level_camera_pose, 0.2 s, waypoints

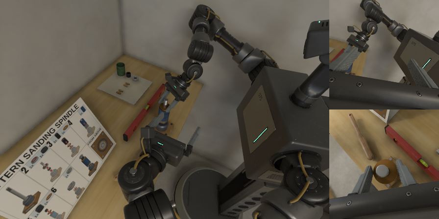R 73 627 567, -48 82 -31, -55 0 84, 51. L 91 429 318, 50 7 86, 86 -14 -49, 110. Camera 829, 9 75 65, 99 -11 0
R518657392452582469445500584051 L523607329550507586586486451110

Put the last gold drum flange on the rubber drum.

R518657392452582469445500584067
